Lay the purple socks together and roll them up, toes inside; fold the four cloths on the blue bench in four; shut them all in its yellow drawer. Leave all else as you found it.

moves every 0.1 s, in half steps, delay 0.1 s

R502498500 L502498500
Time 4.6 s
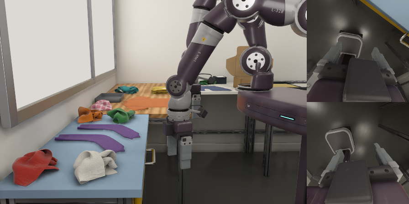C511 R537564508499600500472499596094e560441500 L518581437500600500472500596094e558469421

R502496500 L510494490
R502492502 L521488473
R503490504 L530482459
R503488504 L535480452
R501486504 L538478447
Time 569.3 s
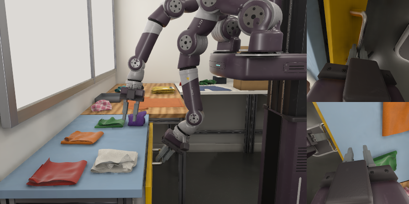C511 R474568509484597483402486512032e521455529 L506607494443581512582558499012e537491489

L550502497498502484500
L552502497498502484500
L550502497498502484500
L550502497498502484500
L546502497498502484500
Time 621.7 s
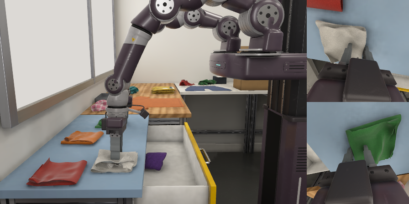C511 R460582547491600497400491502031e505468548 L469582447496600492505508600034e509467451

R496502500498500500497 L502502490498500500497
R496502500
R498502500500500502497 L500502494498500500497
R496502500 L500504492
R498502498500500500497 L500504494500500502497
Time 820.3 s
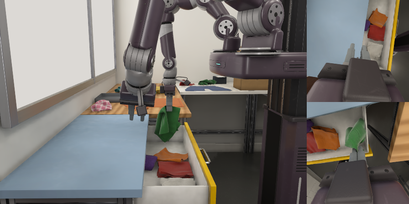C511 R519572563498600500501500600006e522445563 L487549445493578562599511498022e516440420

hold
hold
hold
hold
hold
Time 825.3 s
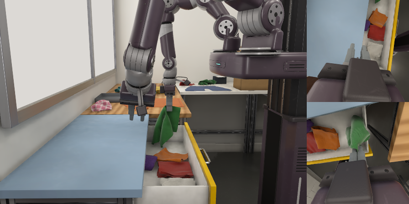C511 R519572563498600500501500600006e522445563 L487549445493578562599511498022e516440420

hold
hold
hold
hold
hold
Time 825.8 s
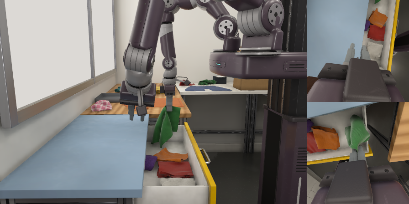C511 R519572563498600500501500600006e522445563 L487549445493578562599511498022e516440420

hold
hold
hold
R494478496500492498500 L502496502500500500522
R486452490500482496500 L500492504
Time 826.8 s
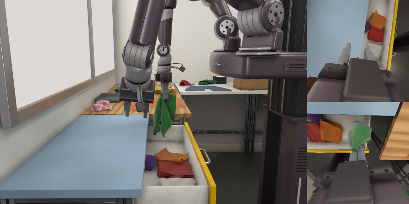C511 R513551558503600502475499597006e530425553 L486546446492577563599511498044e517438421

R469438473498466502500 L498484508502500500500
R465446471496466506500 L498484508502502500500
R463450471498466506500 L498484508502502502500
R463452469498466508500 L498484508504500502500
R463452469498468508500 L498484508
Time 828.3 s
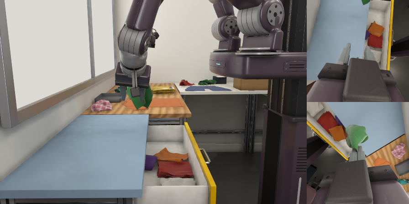C511 R486513532485599497409487539006e544408540 L483535452492573568599513498044e519432425

R481472458504468510500 L498484508
R481472458504466508500 L498486508502500500500
R481474458504468508500 L498486508502500500500
R483474460504470508500 L498484508
R487478470502476508500 L500486508502500502500
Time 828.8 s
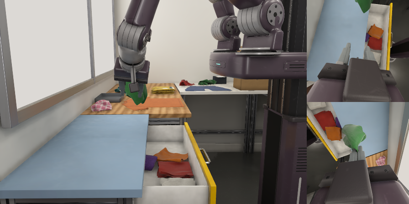C511 R480505519478597497403478506006e546407535 L482531454492571570599513498044e520430426

R492484480502482506500 L502492506
R496492490 L502496504502500500500
hold
R502498502498500500500
L502498500
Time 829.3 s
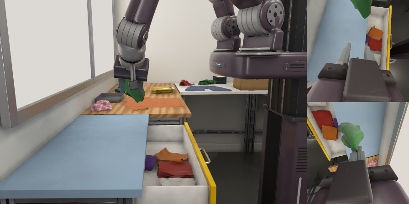C511 R477503515475597496403475495006e546407534 L482529455491570571599514499044e520429426

hold
hold
hold
hold
hold
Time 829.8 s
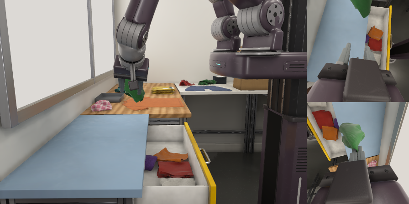C511 R478503515475597495403475495006e547407534 L482529455491570571599514499044e520429426

hold
hold
hold
hold
hold
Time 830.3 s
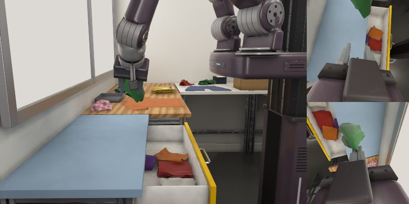C511 R478503515475597495403475495006e547407534 L482529455491570571599514499044e520429426

hold
hold
hold
hold
hold
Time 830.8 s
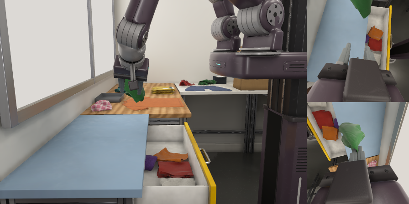C511 R478503515475597495403475495006e547407534 L482529455491570571599514499044e520429426

hold
hold
hold
R506500500
hold
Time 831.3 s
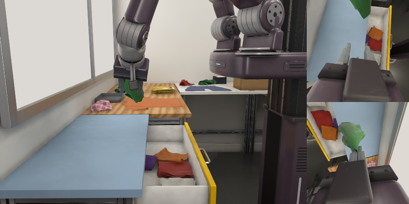C511 R478503515475597495403474495006e546407534 L482529455491570571599514499044e520429426

hold
hold
hold
hold
hold
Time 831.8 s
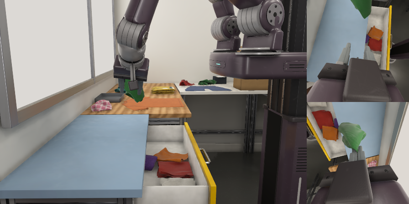C511 R478503515475597495403475495006e546407534 L482529455491570571599514499044e520429426

hold
hold
hold
hold
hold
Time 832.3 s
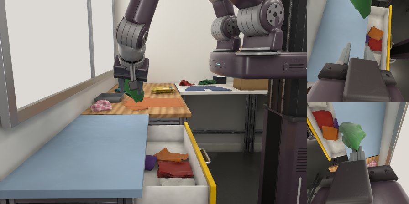C511 R478503515475597495403475495006e546407534 L482529455491570571599514499044e520429426

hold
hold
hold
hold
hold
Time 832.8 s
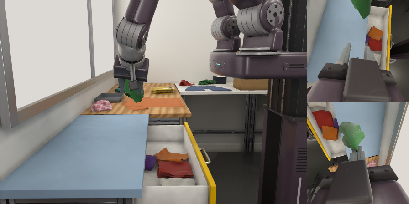C511 R478503515475597495403475495006e546407534 L482529455491570571599514499044e520429426

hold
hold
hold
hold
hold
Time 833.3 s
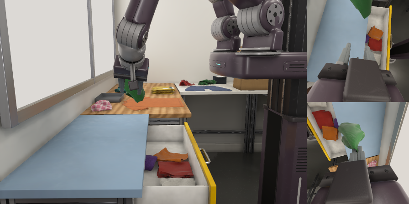C511 R478503515475597495403475495006e546407534 L482529455491570571599514499044e520429426

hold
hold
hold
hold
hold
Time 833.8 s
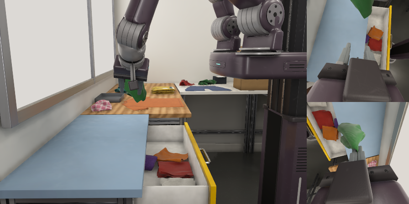C511 R478503515475597495403475495006e546407534 L482529455491570571599514499044e520429426

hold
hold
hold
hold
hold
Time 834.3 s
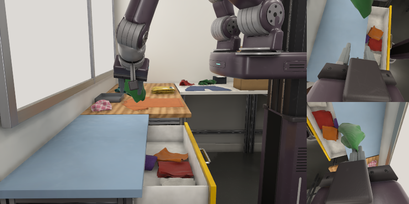C511 R478503515475597495403475495006e546407534 L482529455491570571599514499044e520429426

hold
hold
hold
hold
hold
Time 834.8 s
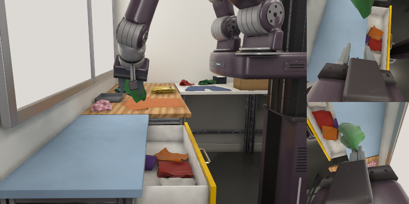C511 R478503515475597495403475496006e546407534 L482529455491570571599514499044e520429426

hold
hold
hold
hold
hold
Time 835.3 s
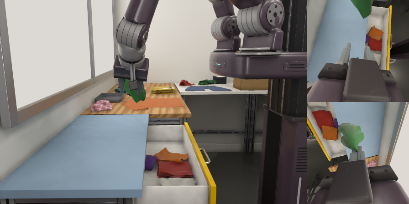C511 R478503515475597495403475495006e546407534 L482529455491570571599514499044e520429426

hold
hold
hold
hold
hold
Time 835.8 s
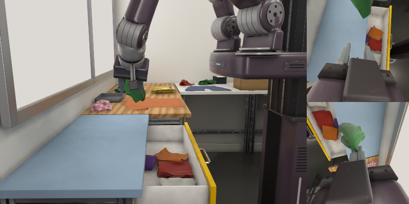C511 R477503515475597495403475495006e546407534 L482529455491570571599514499044e520429426

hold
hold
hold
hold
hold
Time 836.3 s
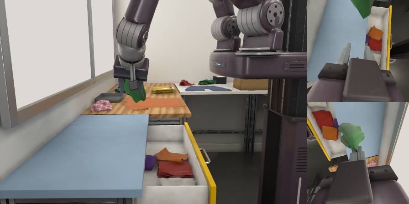C511 R478503515475597495403475495006e546407534 L482529455491570571599514499044e520429426

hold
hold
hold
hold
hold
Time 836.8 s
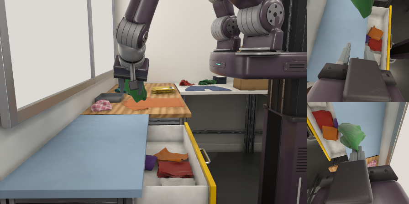C511 R478503515475597495403475495006e546407534 L482529455491570571599514499044e520429426

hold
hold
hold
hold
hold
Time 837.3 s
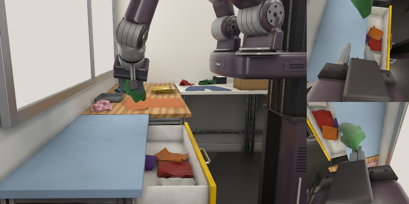C511 R478503515475597495403475495006e546407534 L482529455491570571599514499044e520429426

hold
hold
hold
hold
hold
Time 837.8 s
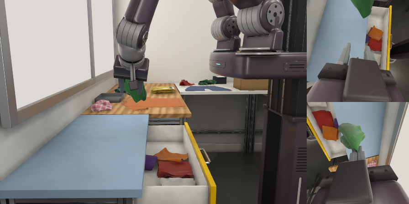C511 R478503515475597495403475495006e546407534 L482529455491570571599514499044e520429426

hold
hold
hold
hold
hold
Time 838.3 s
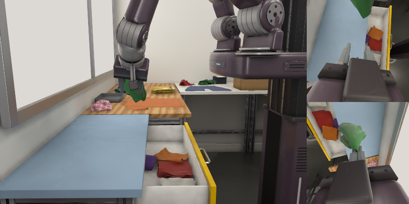C511 R478503515475597495403475495006e546407534 L482529455491570571599514499044e520429426

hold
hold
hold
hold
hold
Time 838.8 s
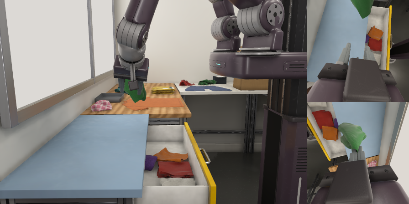C511 R478503515475597495403475495006e546407534 L482529455491570571599514499044e520429426

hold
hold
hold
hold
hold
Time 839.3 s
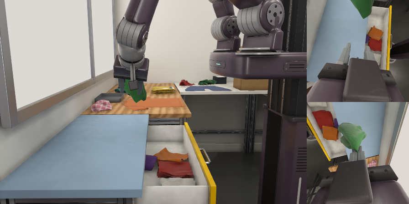C511 R478503515475597495403475495006e546407534 L482529455491570571599514499044e520429426

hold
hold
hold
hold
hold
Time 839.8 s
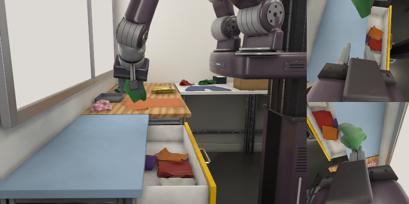C511 R478503515475597495403475495006e546407534 L482529455491570571599514499044e520429426

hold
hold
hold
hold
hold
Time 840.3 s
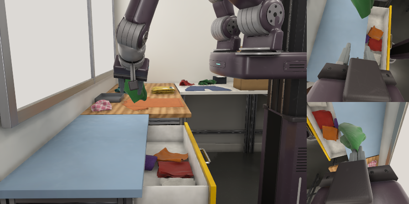C511 R478503515475597495403475495006e547407534 L482529455491570571599514499044e520429426

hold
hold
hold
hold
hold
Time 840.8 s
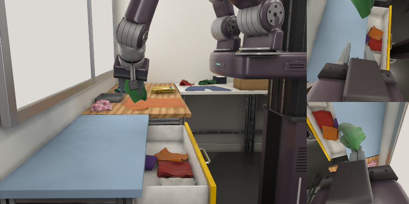C511 R478503515475597495403475495006e546407534 L482529455491570571599514499044e520429426

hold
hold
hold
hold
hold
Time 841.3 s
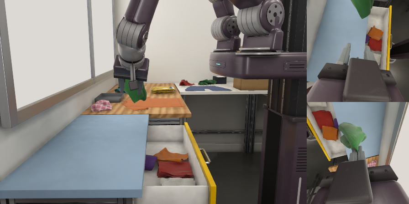C511 R478503515475597495403475495006e546407534 L482529455491570571599514499044e520429426

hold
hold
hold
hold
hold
